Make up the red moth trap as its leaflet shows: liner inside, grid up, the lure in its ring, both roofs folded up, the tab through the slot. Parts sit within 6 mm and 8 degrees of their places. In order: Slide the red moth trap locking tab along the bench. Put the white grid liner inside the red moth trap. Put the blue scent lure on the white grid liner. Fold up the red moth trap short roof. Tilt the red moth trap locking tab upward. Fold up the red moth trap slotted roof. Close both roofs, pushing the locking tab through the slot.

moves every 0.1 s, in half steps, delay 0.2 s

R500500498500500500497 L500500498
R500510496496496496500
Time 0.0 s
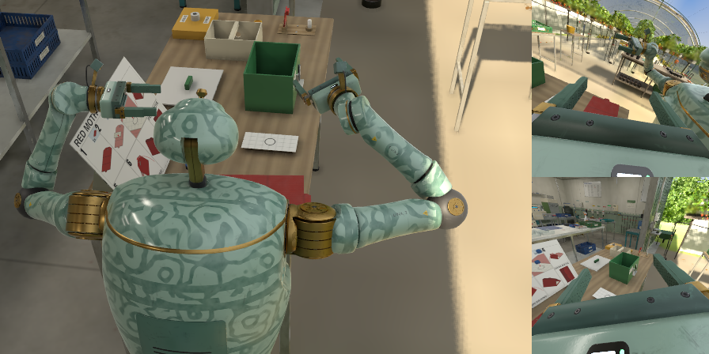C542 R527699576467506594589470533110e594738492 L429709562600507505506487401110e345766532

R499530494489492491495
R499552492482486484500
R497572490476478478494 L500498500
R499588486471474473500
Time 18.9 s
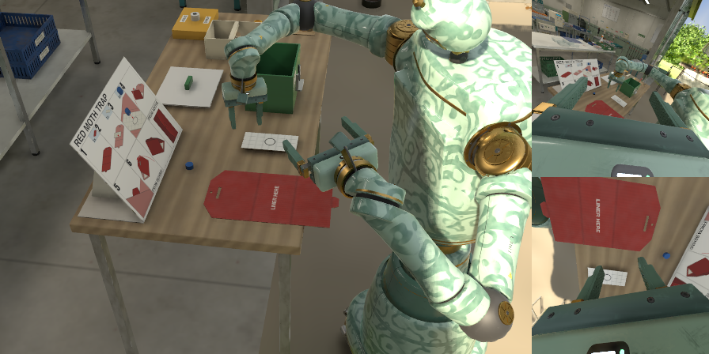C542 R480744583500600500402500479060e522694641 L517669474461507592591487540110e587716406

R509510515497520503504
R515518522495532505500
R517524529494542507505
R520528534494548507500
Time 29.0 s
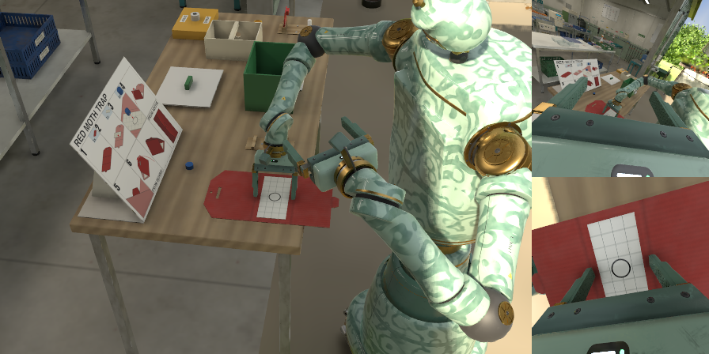C542 R498794563495594466401500514096e529717643 L517669474461507592591487540110e587716406

R492446525500508500500
R482446530500518500495
R462460534500532500500
R443478537500544500496
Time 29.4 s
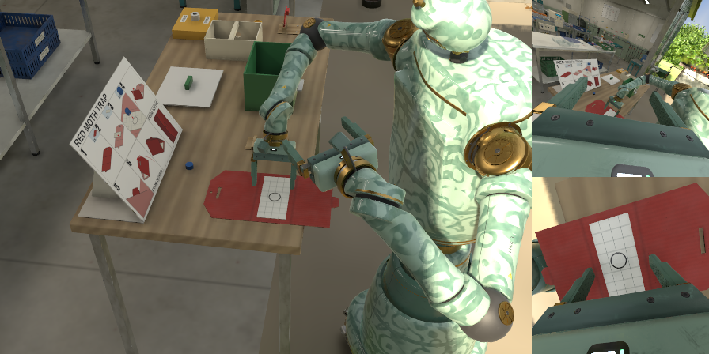C542 R497785567494594467402500518096e531713647 L517669474461507592591487540110e587716406

R430490538500550500500
R427494541500554500496
R427496541500556500500
R427496541502558500496
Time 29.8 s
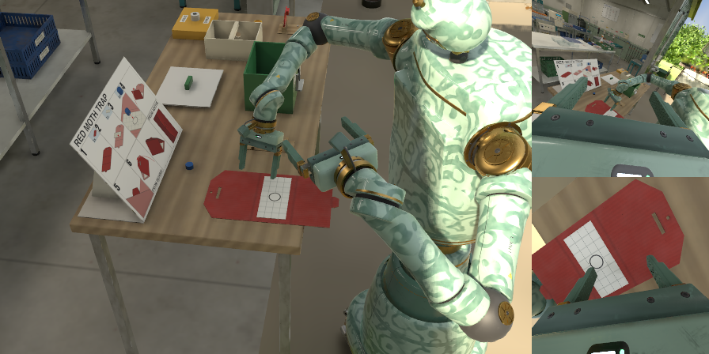C542 R484781575483594470413500549085e533710650 L517669474461507592591487540110e587716406

R426496539502558500500
R426496539501556502497
R427496541501556502500
R429496542502556500496
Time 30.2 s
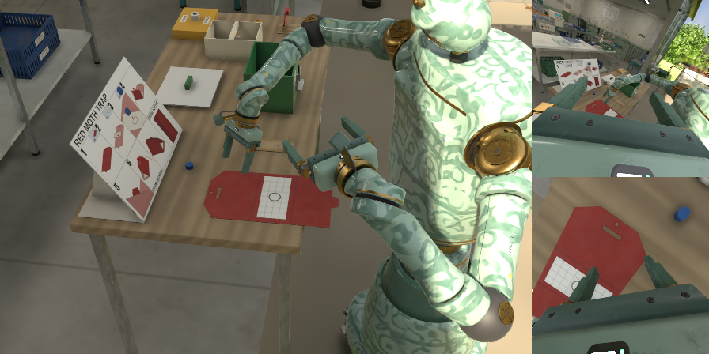C542 R468780584473594480442501581078e531711648 L517669474461507592591487540110e587716406

R429496542502556500500e473498470
R430496540501556502500
R437496537501552502500
R446496534502544500496
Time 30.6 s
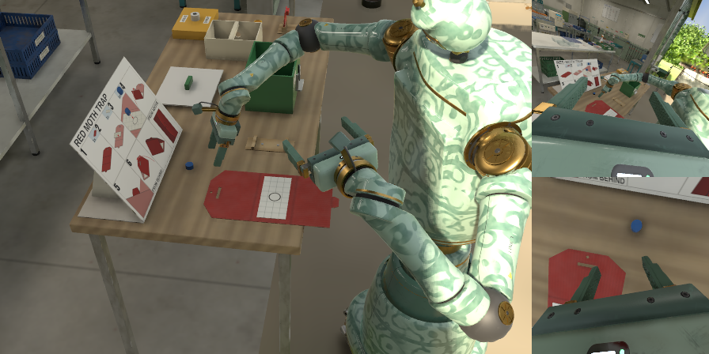C542 R453779593467594493480500598074e526712642 L517669474461507592591487540110e587716406

R461496523502532500500
R476498514500520502500
R487498509500510502500
R493498504502506500500
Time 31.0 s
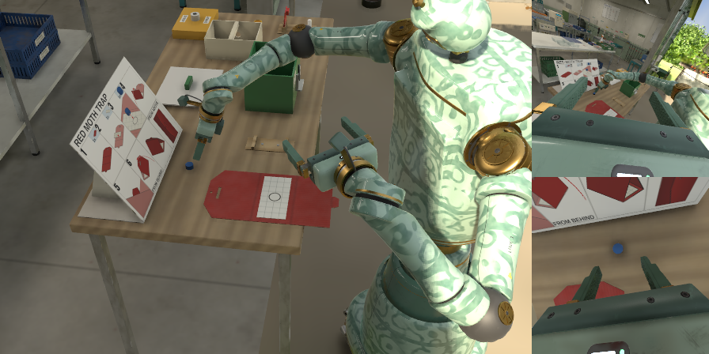C542 R442779600467594503510500600070e521712635 L517669474461507592591487540110e587716406

hold
R500500500
hold
hold
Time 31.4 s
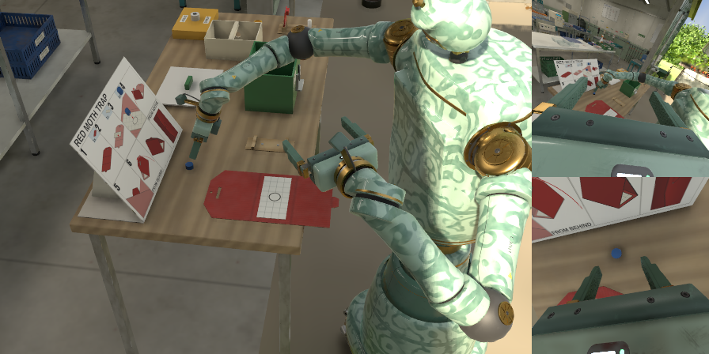C542 R441779600466594505514500599070e520712634 L517669474461507592591487540110e587716406

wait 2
R490520498500500500496
R481542493
R479552493
R481548495500500502496
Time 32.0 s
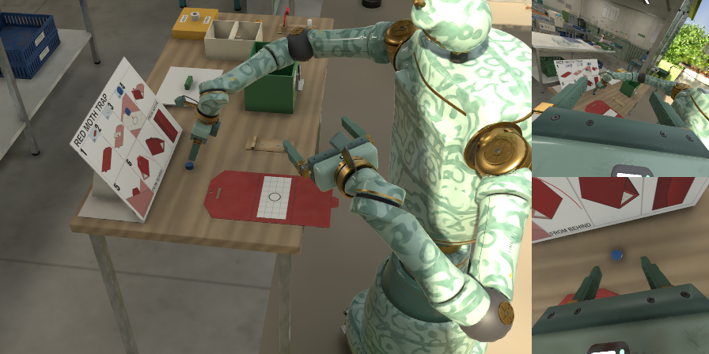C542 R439782600467594505514499599066e520713633 L517669475461507592591487540110e587716406

R486542498
R487532501500500500496
R493520502
R496510501500500502496
